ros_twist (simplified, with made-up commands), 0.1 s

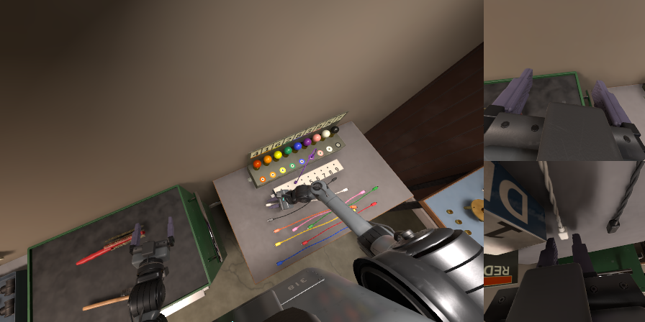R 259 -224 35, 15 61 -78, -97 24 0, 26. L 351 246 364, 91 -12 -40, -21 -96 -18, 94. Base. Head -25 68. Camera 211 -24 1004, 33 -16 -93, -42 -91 0

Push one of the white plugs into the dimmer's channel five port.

right_twist: {linear: {x: 0.000, y: -0.002, z: -0.053}, angular: {x: 0.00, y: 0.00, z: 0.00}}
right_gripper: {position: 0.026}
left_twist: {linear: {x: 0.000, y: 0.000, z: 0.000}, angular: {x: 0.00, y: 0.00, z: 0.00}}
left_gripper: {position: 0.094}
cmd_vel: {linear: {x: 0.000, y: 0.000}, angular: {z: 0.00}}
head: {pan: 0.00, tilt: 0.00}
